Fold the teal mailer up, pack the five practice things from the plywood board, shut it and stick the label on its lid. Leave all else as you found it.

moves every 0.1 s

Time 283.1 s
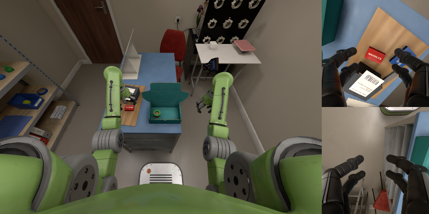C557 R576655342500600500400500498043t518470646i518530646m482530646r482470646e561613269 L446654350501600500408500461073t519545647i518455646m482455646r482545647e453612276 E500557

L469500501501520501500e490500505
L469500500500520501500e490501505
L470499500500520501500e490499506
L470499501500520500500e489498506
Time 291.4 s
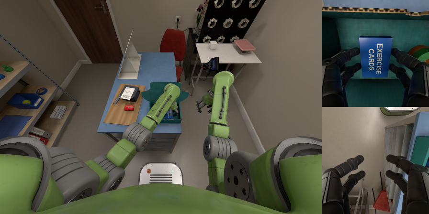C557 R576653342500600500400500498043t518470646i518530646m482530646r482470646e561612269 L520681349500600500400500500063t519539647i518461646m482461646r482539646e480616282 E500557

Li500490500r500510500
Li500492500r500509500
Li500498500
Li500501500r500502500
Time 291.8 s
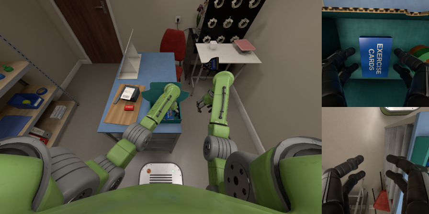C557 R576653342500600500400500498043t518470646i518530646m482530646r482470646e561612269 L520681349500600500400500500076t519544646i518453647m482456646r482548646e480616282 E500557

L499496499i500503500r500499500
L499478499r500497500
L499458499
L499446499r500497500
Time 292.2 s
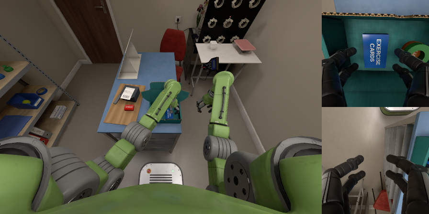C557 R576653342500600500400500498043t518470646i518530646m482530646r482470646e561612269 L520670349500600500400500500073t519544646i518455647m482456646r482546646e480613282 E500557

L497447498t500503500i500498500m500497500r500501500
L490454499t500506500i500495500m500494500r500504500
L480464499m500495500r500505500
L467478499
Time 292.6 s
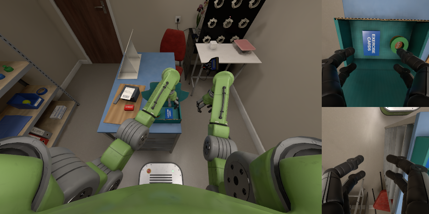C557 R576653342500600500400500498043t518470646i518530646m482530646r482470646e560612269 L514654348500600501400500500082t519550647i518451647m482451646r482549647e478605282 E500557

L456489499
L448497499
L445499498
L445501498
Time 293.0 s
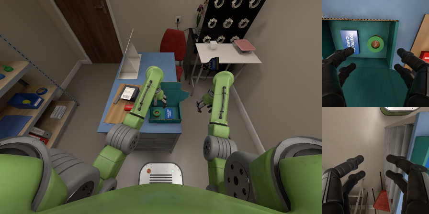C557 R576653342500600500400500498043t518470646i518530646m482530646r482470646e561612269 L494652348501600500400501500083t519550646i518450647m482450646r482550646e470605277 E500557

L445501499
L445501499
L446500499
L447501502
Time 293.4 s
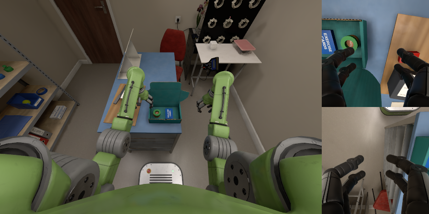C557 R576653342500600500400500498043t518470646i518530646m482530646r482470646e561612269 L472653348501600500400501500083t519550646i518450647m482450646r482550646e462607273 E500557

L447501506
L450500514
L453499521
L455500526
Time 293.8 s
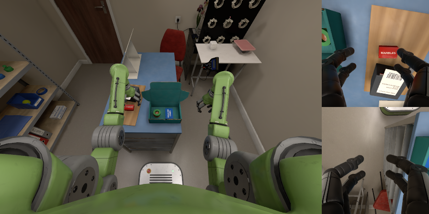C557 R576653342500600500400500498043t518470646i518530646m482530646r482470646e561612269 L452653354501600499400501500084t519550646i518450647m482450646r482550646e456607278 E500557

L458500527
L473499518
L490498506
hold
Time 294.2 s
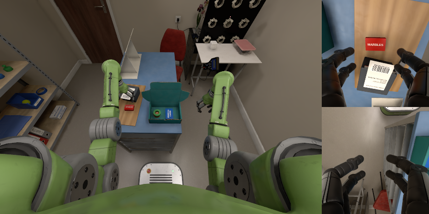C558 R577653341500600500400500498043t518470646i518530646m482530646r482470646e561612268 L443653360501600499400501500084t519550646i518450647m482450646r482550646e452606285 E500557

hold
L501499499
hold
L500511500
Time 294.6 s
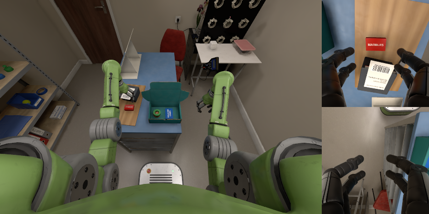C557 R576653342500600500400500498043t518470646i518530646m482530646r482470646e561612269 L443653360500600500400500500084t519550646i518450647m482450646r482550646e451606285 E500557

L500532500
L499547499
L499548499
L500543499
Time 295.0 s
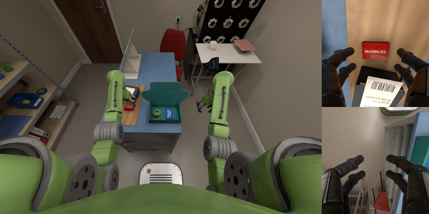C557 R576653342500600500400500498043t518470646i518530646m482530646r482470646e561612269 L443671360500600499400500500084t519550646i518450647m482450646r482550646e451614285 E500557

L500537498
L500525498
L500511499
hold
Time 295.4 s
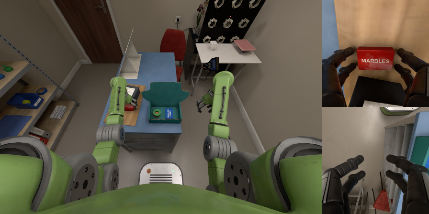C557 R576653342500600500400500498043t518470646i518530646m482530646r482470646e561612269 L443680360500600500400500500084t519550646i518450647m482450646r482550646e452618284 E500557

hold
Lt500492500i500506500m500506500r500494500
Lt500487500i500511500m500512500r500489500
L500500499t500487500i500512500m500513500r500488500
Lt500491500i500512500m500512500r500488500
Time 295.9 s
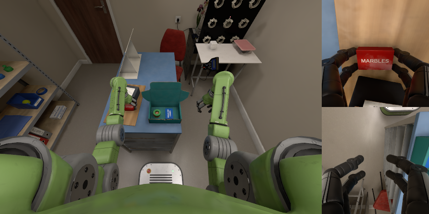C557 R576653342500600500400500498043t518470646i518530646m482530646r482470646e561612269 L443680360500600500400500500067t519541647i518458647m482458646r482542647e452619284 E500557

Lt499500500i500501500m500501500r500499500
Lt500494499i500510499m500510499r500491499
Lt500487498i500519497m500520497r500481497
Lt500482497i500526495m500526495r500474495
L500488499
L500468499
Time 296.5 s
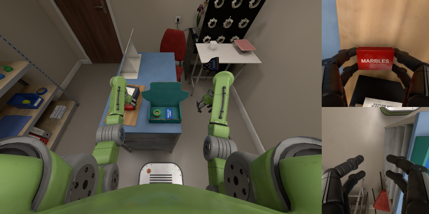C558 R576653342500600500400500498043t518470646i518530646m482530646r482470646e561612269 L443677360500600500400500499064t519540647i518459646m482460646r482540646e452618283 E500557

L500451499
L501447498
L506453495
L513462491
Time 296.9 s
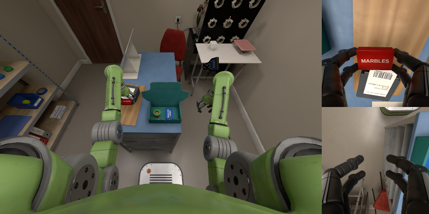C557 R576653342500600500400500498043t518470646i518530646m482530646r482470646e561612269 L444657359500600501400500499064t519540647i518459646m482460646r482540646e452610284 E500557

L522475484
L532489477
L540498474
L545501475
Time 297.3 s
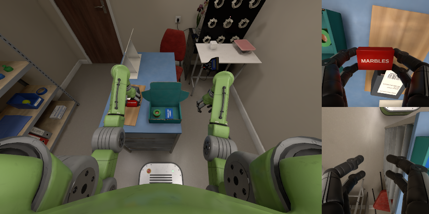C557 R576653342500600500400500498043t518470646i518530646m482530646r482470646e561612269 L458653351500600501400500499064t519540647i518459646m482460646r482540646e456607276 E500557

L548501480
L550502487
L552502492
L553501495
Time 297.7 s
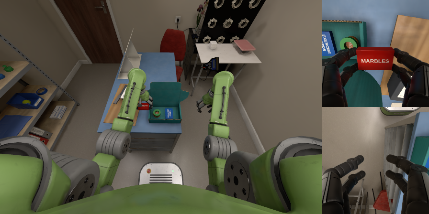C557 R576653342500600500400500498043t518470646i518530646m482530646r482470646e561612269 L478654347499600500400499500064t519540647i518459646m482460646r482540646e462606272 E500557

L553500495
L553500495
L553499495
L552499495
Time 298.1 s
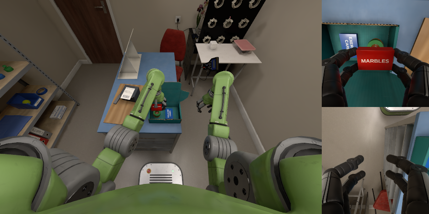C557 R576653342500600500400500498043t518470646i518530646m482530646r482470646e561612269 L500654346499600500400499499064t519540647i518459646m482460646r482540646e470604275 E500557

L552499496
L552500496
L541500496
L521500497
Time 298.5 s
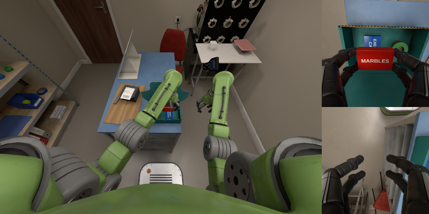C557 R576653342500600500400500498043t518470646i518530646m482530646r482470646e560612269 L519654344499600500400499499064t519540647i518459646m482460646r482540646e478602279 E500557

hold
hold
hold
hold
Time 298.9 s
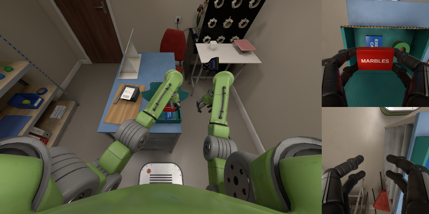C557 R576653342500600500400500498043t518470646i518530646m482530646r482470646e561612269 L519654345500600500400500499064t519540647i518459646m482460646r482540646e479602279 E500557

hold
R499499499
hold
hold
hold
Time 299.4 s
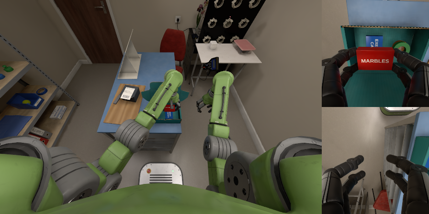C557 R576653342500600500400500498043t518470646i518530646m482530646r482470646e560612269 L519654345500600500400500500064t519540647i518459646m482460646r482540646e479602279 E500557

L500517499
L501536499
L501544499
L501539499
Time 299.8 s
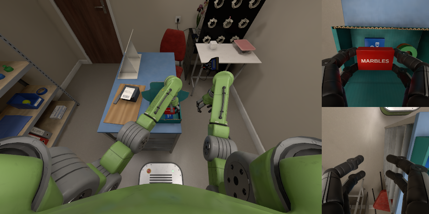C557 R576653342500600500400500498043t518470646i518530646m482530646r482470646e560612269 L519666345500600499400500499064t519540647i518459646m482460646r482540646e479607279 E500557

L500532499
L500526498t500487498i500519497m500519497r500482497
L500515499t500496500i500506500m500507500r500494500
R499499499 Lt500501500i500499500m500499500r500501500
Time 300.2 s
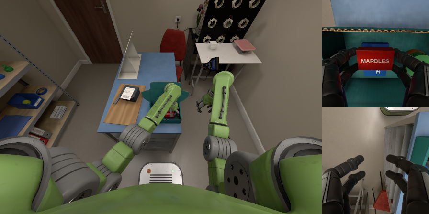C557 R576653342500600500400500498043t518470646i518530646m482530646r482470646e560612269 L520677344500600499400500500065t519540647i518459647m482459646r482540646e479612279 E500557

Lt500501500i500499500m500499500r500501500
Lt500502500i500498500m500498500r500501500
Lt500502500i500498500m500498500r500502500
Lt500506500i500495500m500495500r500505500
Li500495500m500495500r500506500
Lr500504500
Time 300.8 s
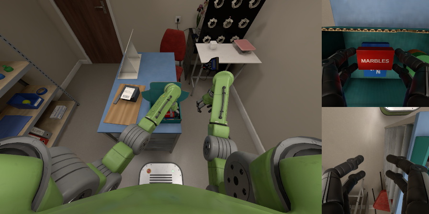C557 R576653342500600500400500498043t518470646i518530646m482530646r482470646e560612269 L520677345500600500400500500077t519547647i518454647m482454647r482546647e479612279 E500557

hold
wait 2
L499496499
L499477499
L498456499t500503500i500498500m500497500r500503500
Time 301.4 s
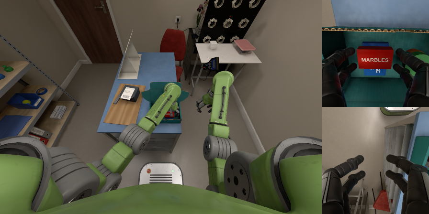C557 R576653342500600500400500498043t518470646i518530646m482530646r482470646e560612269 L520674344500600500400500499080t519548647i518452647m482452647r482547647e479611279 E500557

L493448499t500508500i500492500m500492500r500508500
L485455498500499500500t500513500i500487500m500487500r500513500
L472468498499497501500t500515500i500485500m500485500r500515500
Re500499501 L460480499499496501500t500510500e483501495
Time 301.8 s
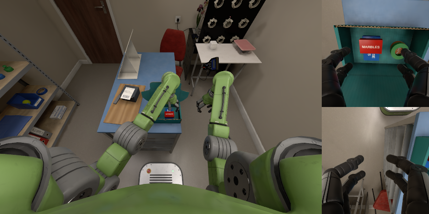C557 R576653342500600500400500498043t518470646i518530646m482530646r482470646e560612269 L514656345500600501400500498104t519561647i518440647m482440647r482560647e476603277 E500557

L449490499499495500500
L443495499500494500500
L441496499500493501500
L441498499499493501500
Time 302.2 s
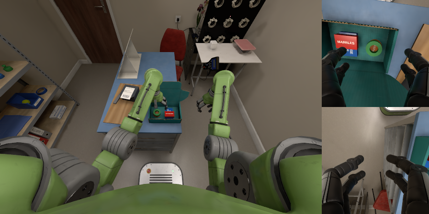C557 R576652342500600500400500498043t518470646i518530646m482530646r482470646e561610269 L493652344500600501401501490114t519565647i518435647m482435647r482565647e467604272 E500557

L442498500499492501500
L442499501499490501500
L444499503500488501500
L447499505500487501500
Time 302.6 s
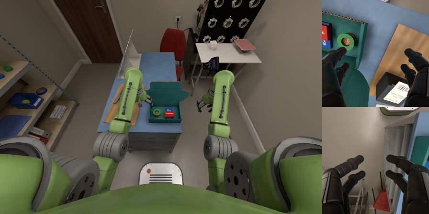C557 R576652342500600500400500498043t518470646i518530646m482530646r482470646e561610269 L470652345500600500403500476114t519565647i518435647m482435647r482565647e460606270 E500557

L454499509500485501500
L459498514500483501500
L464498518500481500500
L466498520500480500500
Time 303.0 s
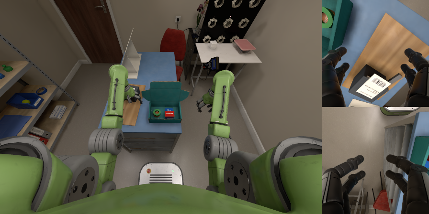C557 R576652342500600500400500498043t518470646i518530646m482530646r482470646e561610269 L453651350501600500411500454114t519565647i518435647m482435647r482565647e455604275 E500557

L467498520501480501500
L466498521501480501500
L466499523501480501500
L465500526501480501500
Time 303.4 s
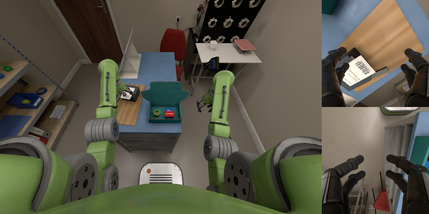C557 R576652342500600500400500498043t518470646i518530646m482530646r482470646e561610269 L439651359500600499428500431114t519565647i518435647m482435647r482565647e450601284 E500557

L465501529501480501500
L465501533501480500500
L464501534501480500500
L463501534501480501500
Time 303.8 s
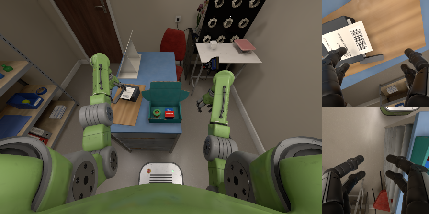C557 R576652342500600500400500498043t518470646i518530646m482530646r482470646e561610269 L424652372501600499450499414114t519565647i518435647m482435647r482565647e442595298 E500557

L464501534502480501500
L467501533502481501500
L479500520502488501500
L492499508
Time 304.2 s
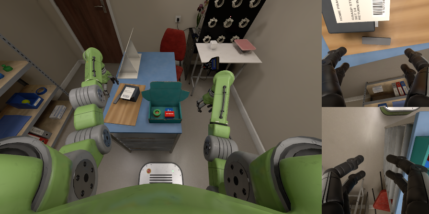C558 R576652341500600500400500498043t518470646i518530646m482530646r482470646e561610268 L411653384501600499472499404114t519565647i518435647m482435647r482565647e434587310 E500557

hold
hold
hold
hold
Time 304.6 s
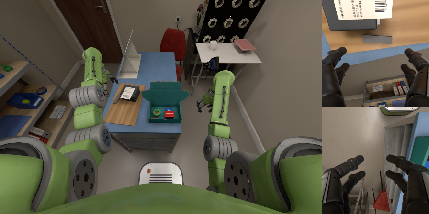C557 R576652341500600500400500498043t518470646i518530646m482530646r482470646e561610269 L410652384500600500473500404114t519565647i518435647m482435647r482565647e434588311 E500557

L502500499
R501500499
R501500499 L502499498
hold
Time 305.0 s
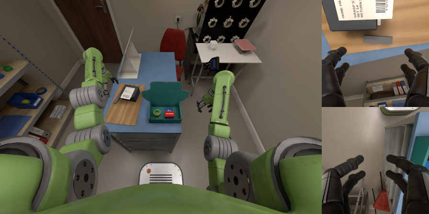C558 R577652341500600500400500498043t518470646i518530646m482530646r482470646e561611268 L411653384500600500473500404114t519565647i518435647m482435647r482565647e435588310 E500557

hold
hold
L499521496500502500500
L498542494500503500500
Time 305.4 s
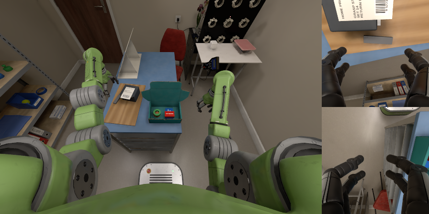C557 R576652342500600500400500498043t518470646i518530646m482530646r482470646e561611269 L411655384500600501472500404114t519565647i518435647m482435647r482565647e435589310 E500557

L498553494
R500499499 L499546498
L500540498501501500500
L500531498
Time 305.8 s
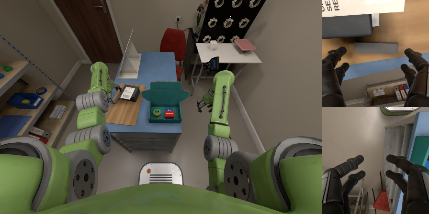C558 R577652341500600500400500498043t518470646i518530646m482530646r482470646e561610268 L411675383500600500470500405114t519565647i518435647m482435647r482565647e434597311 E500557

L500518498
hold
hold
L501500498t500496500i500502500m500503500r500498500
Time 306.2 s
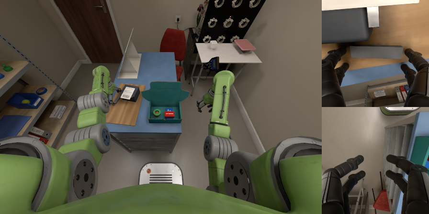C557 R576652341500600500400500498043t518470646i518530646m482530646r482470646e561611269 L410680383500600500469500405114t519565647i518435647m482435647r482565647e434599311 E500557

Lt500491500i500508500m500508500r500492500
Lt500487500i500512500m500512500r500489500
Li500512500m500512500r500489500
Lt500492500i500512500m500512500r500489500
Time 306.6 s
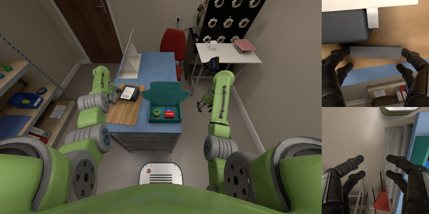C557 R576652342500600500400500498043t518470646i518530646m482530646r482470646e561611269 L410679383500600500469500405097t519557646i518444646m482445646r482554647e434599311 E500557

Lt500504500i500502500m500501500r500499500
Lt500497501i500511501m500509501r500493500
Lt500489502i500520501m500517501r500484500
L500497498t500482502i500525500m500522500r500477499
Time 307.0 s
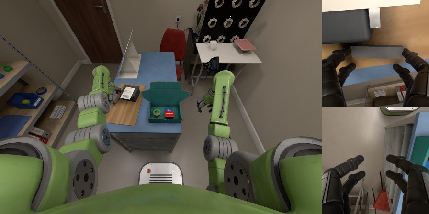C557 R576652341500600500400500498043t518470646i518530646m482530646r482470646e561611269 L410679383500600501469501405095t519558647i518447647m482452647r482545647e434599311 E500557

L500478497m500519500r500482499
L501456498499500500500t500474498i500532496m500516498r500481497e502488496
L503443497500501500500i500531497m500515497r500486497e503485496
L505446493499503500500t500477499m500511497r500492498e503485495
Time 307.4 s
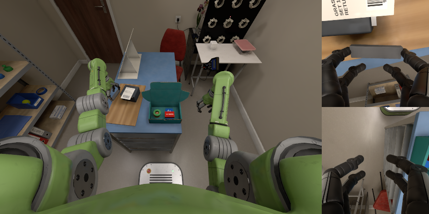C558 R577654341500600500400500498043t518470646i518530646m482530646r482470646e561612268 L411665382500600501468501405094t519555646i518446646m482475645r482524644e435598308 E500557

L509457485499507500500t500483500i500526499m500500499r500503501
L512470478499512500500t500488501i500522500m500490502r500511502
L516483471499517500500t500490501i500518500m500486503r500514502
L520489468499520500500t500492501i500515500m500487502r500512501
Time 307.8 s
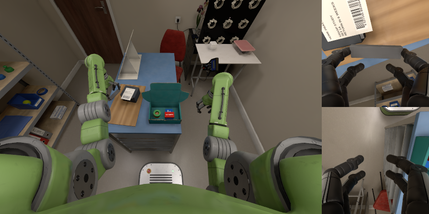C558 R577655341500600500400500498043t518470646i518530646m482530646r482470646e561612268 L416655374499600501451500413095t519557646i518446647m482467646r482533646e438600301 E500557

L524493467499520500500t500493501i500513500m500490501r500510501
L527494468499521500500i500511500
L530497470499521499500t500489501i500517500m500501500r500499500
L533499471499521499500t500483500i500524499m500511498r500489498
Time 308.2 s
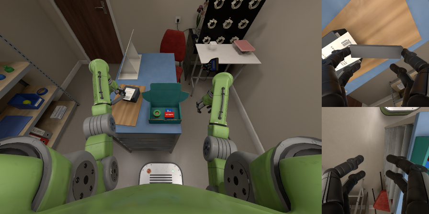C557 R576655342500600500400500498043t518470646i518530646m482530646r482470646e561612269 L427654362500600501428501430095t519557646i518446646m482461647r482539647e445605289 E500557

L534499473498521500500t500477499i500533497m500519496r500481496
L536499474498521500500t500477500m500516497r500484497
L540500475499521499500t500483501i500527499m500504500r500496500
L545500477499521499500t500487501i500522500m500492502r500508502
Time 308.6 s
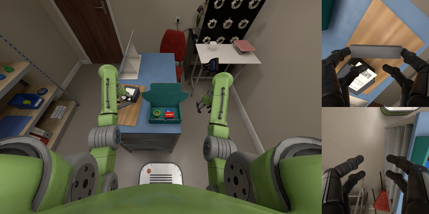C557 R576655342500600500400500498043t518470646i518530646m482530646r482470646e561612269 L442654352500600501411500454094t519556646i518446646m482476644r482524644e451609278 E500557

L550500479499520500500t500490501i500518500m500487503r500513503
L554501483499519500500t500491501i500515501m500487502r500513502e516508487
L557502487499518499500t500493501i500513501m500490501r500510501e516508492
L558502491499516499500t500493501i500511501m500492500r500508500e516505497
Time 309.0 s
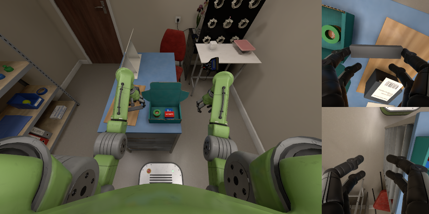C557 R576653342500600500400500498043t518470646i518530646m482530646r482470646e561611269 L464653346499600501402499478095t519557646i518446646m482461647r482539647e458610272 E500557

L559500495499513499500t500490501i500515500m500499500r500501500e517500503
L559501497499511499500t500485501i500522500m500508499r500492499
L559501500500509499500t500479500i500531498m500518497r500482497
L559502501500507499500t500477500i500533497m500518497r500482497
